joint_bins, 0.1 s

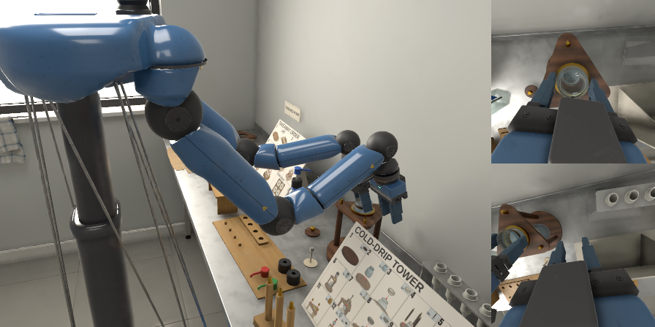R joints 0 34 92 0 -107 0, 662 -216 283, 32 0 -95, 0 -100 0, 34. L joints -24 43 63 -3 -86 10, 693 -49 227, 34 -9 -94, -25 -97 0, 65. Torso joints 738. Base. Camera -8 -949 824, 28 87 -40, 95 -31 1

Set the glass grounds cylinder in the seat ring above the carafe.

128 128 128 128 128 128 93 128 128 128 128 128 128 190 128 128 128 128
